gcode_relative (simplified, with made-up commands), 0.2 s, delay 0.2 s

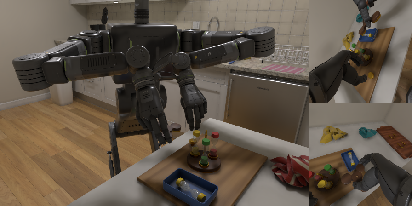R 479 -56 153, -1 37 -93, 94 -32 -14, 60, tips 15 9 124, 24 85 125, 7 83 125, -10 43 56, -22 42 51. L 366 85 107, 4 13 -99, -99 11 -3, 37, tips 15 -20 125, 24 -72 125, 6 -73 125, -10 -41 66, -22 -40 60. Base. Camera 1035 -265 463, -89 28 -35, 30 95 0

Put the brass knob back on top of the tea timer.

T1 G91 G1 X1.1 Y44.7 Z-1.5 A0.9 B-3.6 C-4.2 S45.5
T2 G91 G1 X-0.4 Y1.9 Z-11.2 A-1.5 B0.4 C1.7 S37.7
